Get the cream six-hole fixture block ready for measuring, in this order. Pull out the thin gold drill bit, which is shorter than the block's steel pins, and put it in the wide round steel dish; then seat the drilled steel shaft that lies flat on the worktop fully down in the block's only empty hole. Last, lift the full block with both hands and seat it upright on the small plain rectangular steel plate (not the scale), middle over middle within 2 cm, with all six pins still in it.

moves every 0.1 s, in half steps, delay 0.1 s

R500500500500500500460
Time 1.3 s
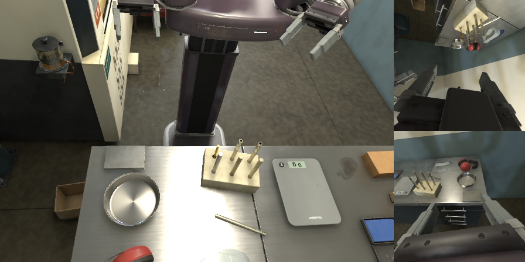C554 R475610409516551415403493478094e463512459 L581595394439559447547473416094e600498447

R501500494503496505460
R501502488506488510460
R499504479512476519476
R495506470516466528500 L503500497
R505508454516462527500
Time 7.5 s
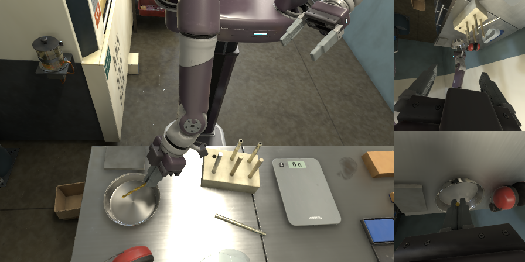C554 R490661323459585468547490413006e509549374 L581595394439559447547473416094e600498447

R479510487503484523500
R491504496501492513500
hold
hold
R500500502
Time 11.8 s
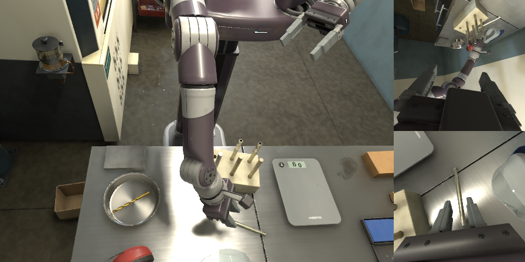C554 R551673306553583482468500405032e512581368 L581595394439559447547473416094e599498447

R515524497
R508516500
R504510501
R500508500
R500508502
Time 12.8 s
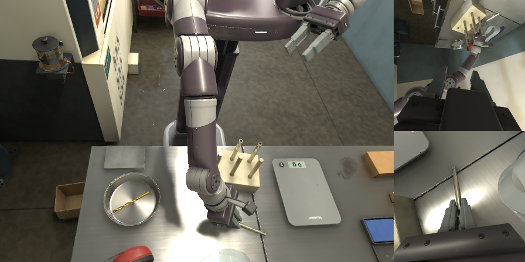C554 R553679305553583482468500405011e513590370 L580597389439559447540466415040e600499445

R494436507500500492500 L477522416469528474500
R490418518500498484500 L474524411468530472500
R483400527494500474500 L470522409466532471500
R479396534489502469500 L472522409466532471500
R480394540480506471500 L473524405466530471500
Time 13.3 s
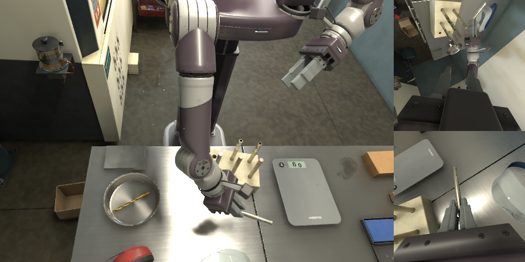C554 R551660309564574479468501405011e510569367 L572604365438559448505437422037e601506428

R481398543473510477500 L473524407466530471500
R481400547463514485500 L473524407466530471500
R483410547458516494500 L476522412468530472500
R485436536467512500500 L484514437476520480500
R492464523479506503500 L490506463484512488500
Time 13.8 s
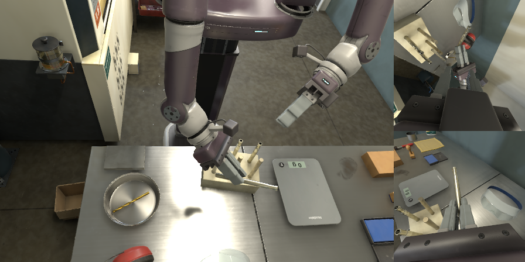C554 R546635319569554452456478413011e504541373 L565611341439560449468422446037e598517411

R496478518485504503500 L493504476490508491500
R496480516487506503500 L495504478492506492500
R497478512486506505500 L495504478491506494500
R497476512486504505500 L495504478491508494500
R496478518486504505500 L493504478492508492500
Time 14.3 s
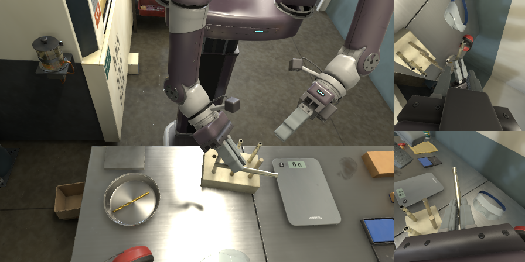C554 R545629323565549441453465419011e505535376 L563612333439560448459420456037e597521406

R495478521485506505500 L492504475490508491500
R495478521482506506500 L492506475490508491500
R497486520 L495502486493506494500
hold
hold
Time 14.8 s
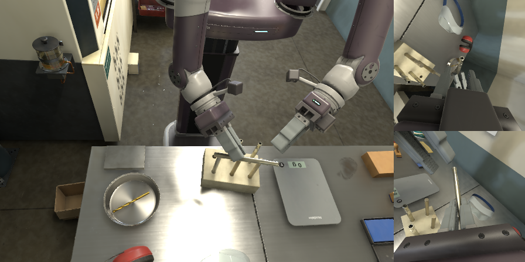C554 R544624327560544433452454426011e507533386 L561614328440560448451420465037e595525402

hold
Re496510516
Re496510516
L501496506
L501496506
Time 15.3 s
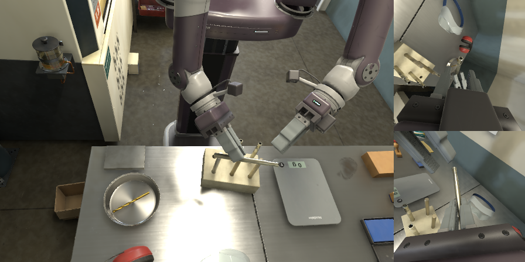C554 R544625327560545434452454425011e506533387 L561614328440560448451420465037e595525402

hold
hold
L500498502
hold
L492506498
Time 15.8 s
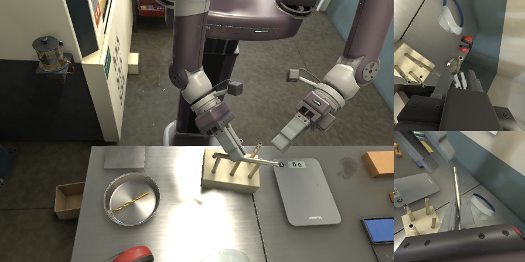C554 R544625327560545434452454425011e506533387 L561614328440560448451420465037e595525403

L482518490
L473526483
L470528480
L474524481500500502500
L477520484500500502464
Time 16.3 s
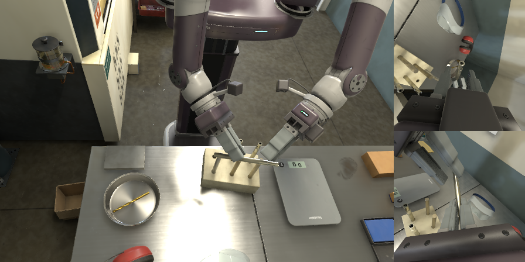C554 R544625327560545434452454425011e506533387 L556620324439561448451420465037e593529399

R499498504498500500500 L486514490
L495504497
R501496502
L500498502
hold
R501496502500500500517
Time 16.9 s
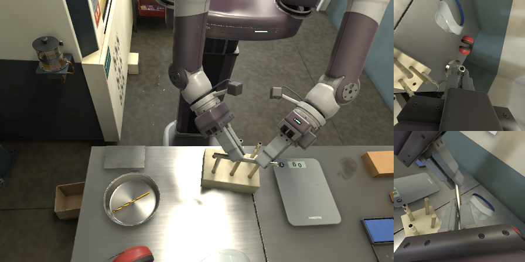C554 R544625327560544433452454426011e506533387 L553622322439560448451420465011e591533396

hold
hold
R499500504
hold
R494484515e494490515
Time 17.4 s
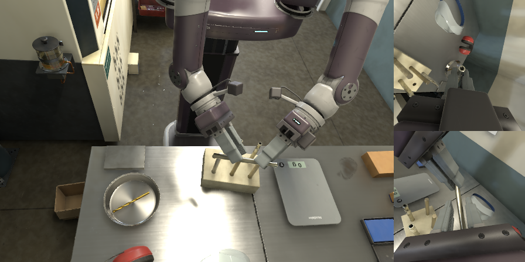C554 R544625327560544433452454426028e506533387 L553622322439560448451420465011e591533396

R485460536e487466538
R479452544e483460547 L499496512501502494500e496490501
R480462540500500500472 L494494523502504484500
R471488534509506496500 L487496538503506470500
R460514531525518492500e482490522 L484500552504510458500
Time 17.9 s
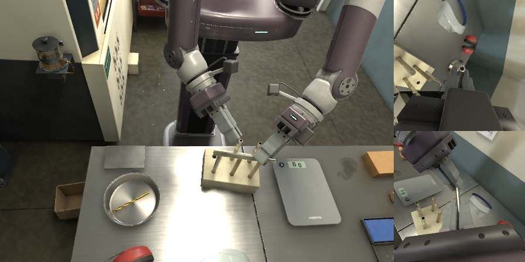C554 R538617336559545433450456425000e502525396 L552622326446568450441427465011e588529399

R452536530536528488500e484502523 L484498558502512449500
R450550527543534486500e486510509 L486496560497512444500
R449556525543536486500 L486496560493514445500
R451560525543538486500 L485500556488516446500
R451562523540540487500 L488504551484518447500
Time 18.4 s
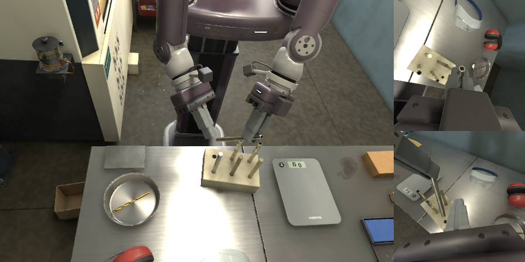C554 R526628342548561437427488433000e499527398 L548622339475584452412459474011e579520408

R451562525540542487500 L489506547477520449500
R450560527538542488500 L488506542474524453500
R452558528538544488500 L486506540471526456500
R453556526536544488500 L487508536468530463500
R455554524531542489500 L486512534464534469500
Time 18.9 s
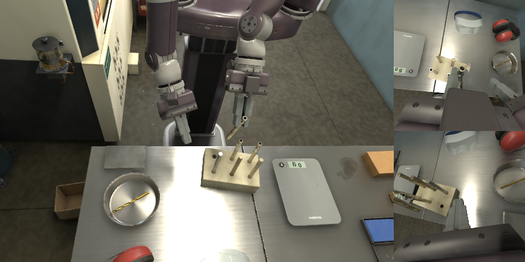C554 R513645348534577446407518467000e495532393 L544624351500576436400500499011e569523420

R462544520525536492500 L485516527462538479500
R474532514517526496500 L486518523462540489500e501546515
R485518511511514498500 L488522518464542504500e500542492
L487526513469544517500e504548466
R501498502502502500500 L490528508477538529500e510554449
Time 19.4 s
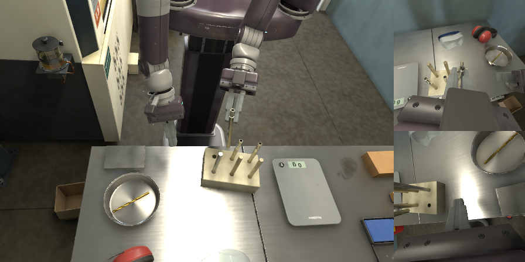C554 R505655352527584453404528494000e491538389 L540629356481550416406516531011e568535426

Re504498499 L495524503485530536500e518554443
Re501498496 L502526500493520529500e515548448
L504528499e501538455
L504522501499502504500
L503510503
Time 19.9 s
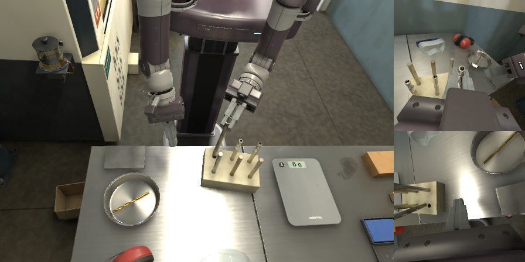C554 R505655351527584453404528494000e491537388 L539637356455534418412500548011e570549412

hold
R501498502
hold
hold
L502498500
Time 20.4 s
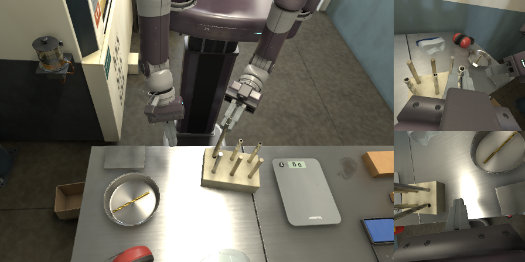C554 R505655352527584453404528494000e491538388 L539638356455534418412500548011e570549412

L502500499
hold
hold
hold
L505500505
L506504508
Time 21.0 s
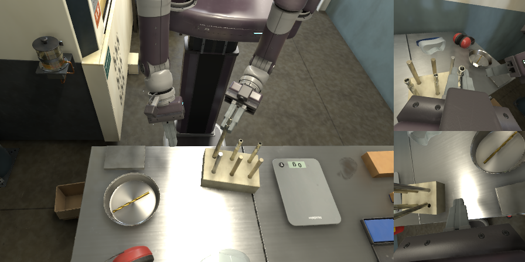C554 R505655352527584453404528494000e491538388 L540638356455534418412500548011e570549412

L506508508
L503508505
L501508504
L501508504
L504504507
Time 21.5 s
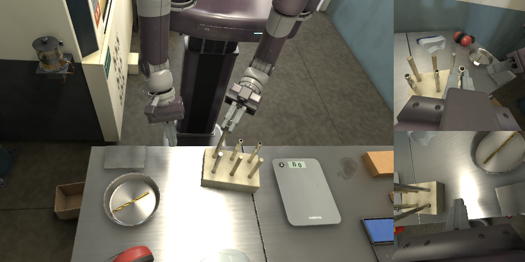C554 R505655351527584453404528494000e491538388 L540641357455534418412500548011e570552411

L504502507e498502491
L500502500507500496500
L494504490516500492500
L490504481521500489500
L491504479521500489500
